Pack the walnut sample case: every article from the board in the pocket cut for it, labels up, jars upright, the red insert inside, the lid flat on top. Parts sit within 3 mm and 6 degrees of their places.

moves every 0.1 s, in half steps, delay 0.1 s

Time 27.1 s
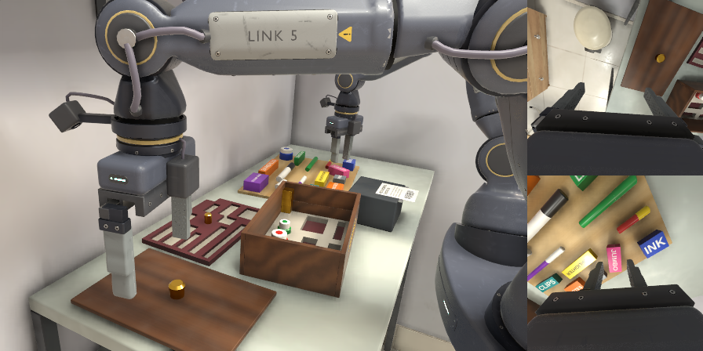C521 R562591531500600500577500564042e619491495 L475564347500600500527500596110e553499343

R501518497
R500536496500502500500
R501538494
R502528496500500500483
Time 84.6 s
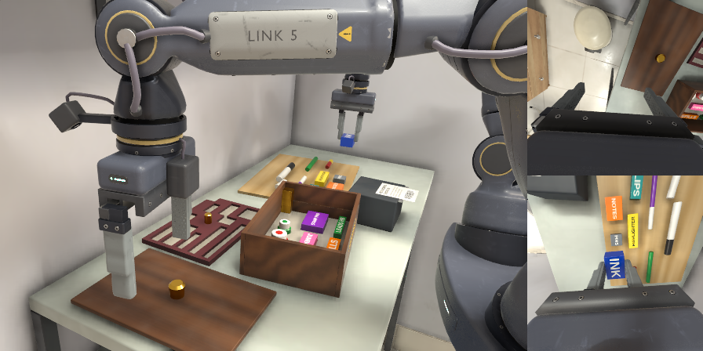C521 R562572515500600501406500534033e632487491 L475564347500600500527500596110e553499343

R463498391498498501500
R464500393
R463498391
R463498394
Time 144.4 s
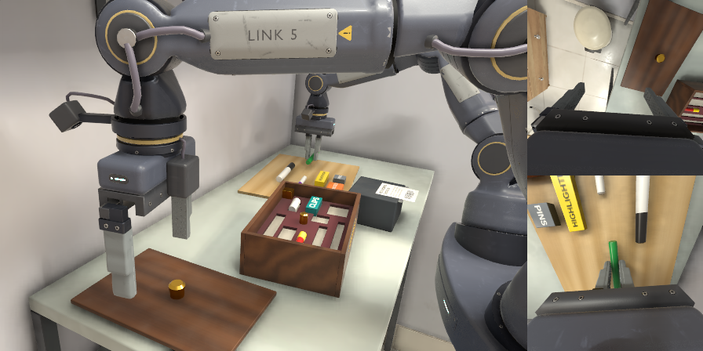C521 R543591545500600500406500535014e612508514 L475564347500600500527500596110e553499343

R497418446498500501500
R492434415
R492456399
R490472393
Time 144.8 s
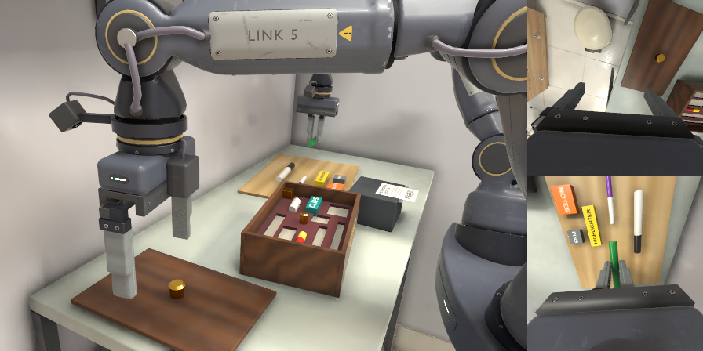C521 R542577529499600500406499535014e615499506 L475564347500600500527500596110e553499343

R491482390
R491488390497498499500
R489494387
R489498387
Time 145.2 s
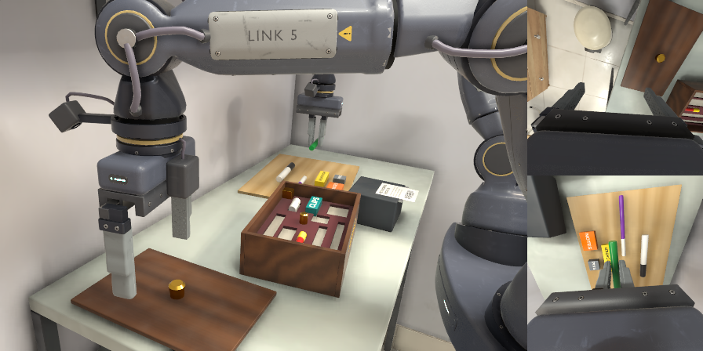C521 R539574504499600499406500534014e615495500 L475564347500600500527500596110e553499343

R490498389
R490498389
R490498389498498501500e474502488
R491500390
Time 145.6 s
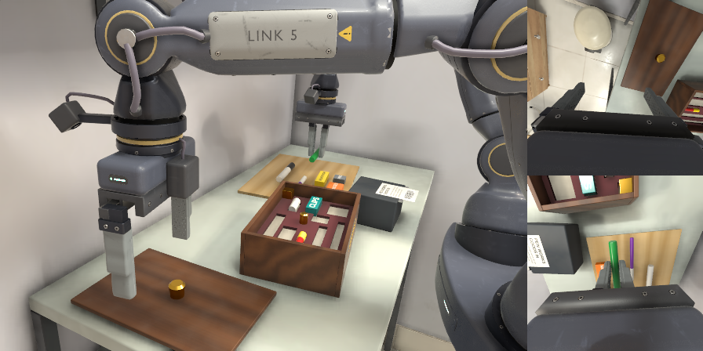C521 R537574480499600499406500534014e611493496 L474564347500600500527500596110e553499343

R491500390
R490498389498500501500
R490498389
R492498388
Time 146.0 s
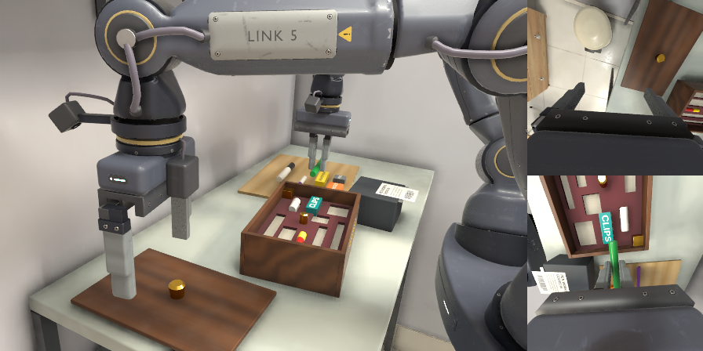C521 R534574455499600498406499534014e602494491 L474564347500600500527500596110e553499343

R490498389498498501500
R490498389
R490500389
R489502391497500499500
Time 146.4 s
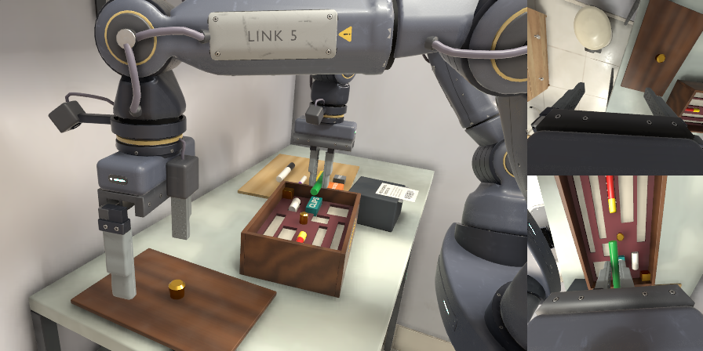C521 R532574431499600498406499533014e591496481 L474564347500600500527500596110e553499343

R491508390
R492518397e445524445
R494540426498498501500
R497558457
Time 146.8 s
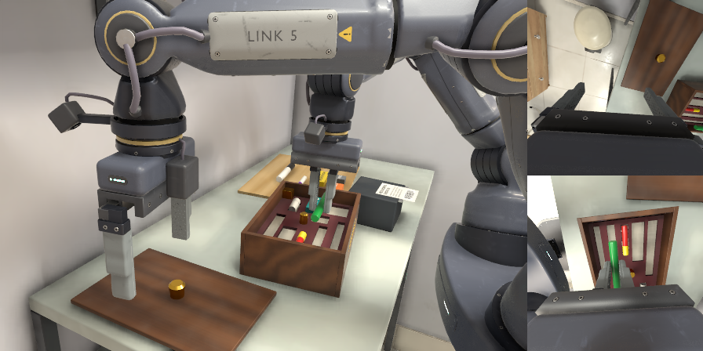C521 R529579410499600497405500532014e579500469 L474564346500600500527500596110e553499343

R499552484
R501538497
R501518502
hold
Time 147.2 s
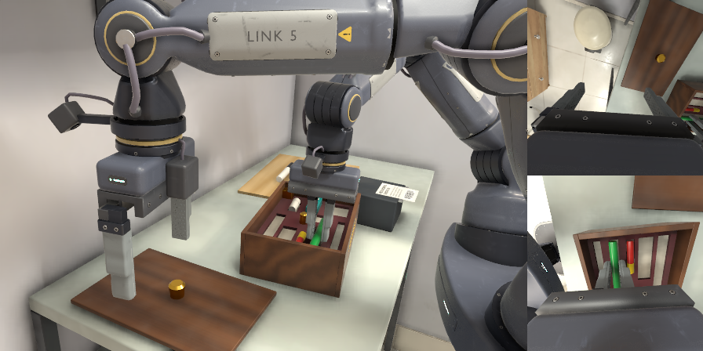C521 R529588407499600497405500532014e576503467 L474564347500600500527500596110e553499343

hold
hold
hold
R504498502
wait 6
R501504502498500501500
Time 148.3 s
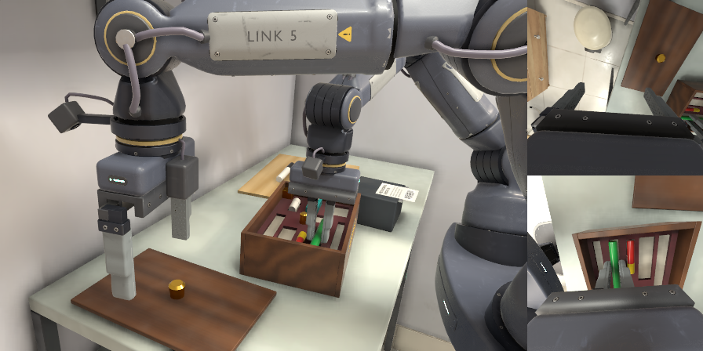C521 R529588408499600497405500532014e576503467 L474564347500600500527500596110e553499343

R501508502
R502506503
R503502505501498502500
R503502505503498501500
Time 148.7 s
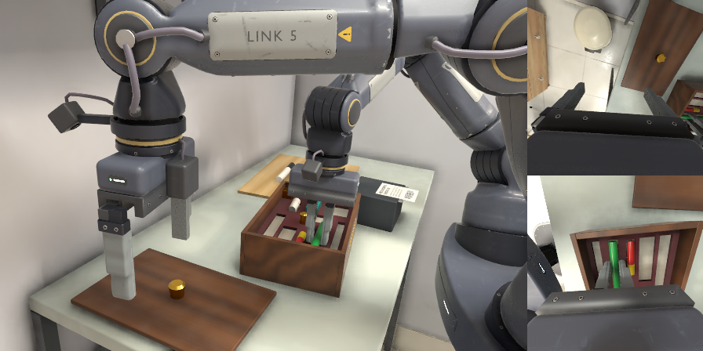C521 R529589408498600496405499531014e576503468 L474564347500600500527500596110e553499343

R501504502504500500500
R501504502506500499500
R503502501503500498500
R503500501502500499500
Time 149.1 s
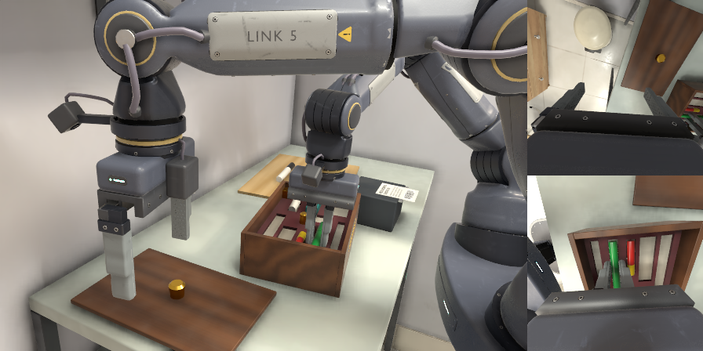C521 R529590408499600500405500531014e575504466 L474564347500600500527500596110e553499343

hold
hold
R501498502500500500503
hold
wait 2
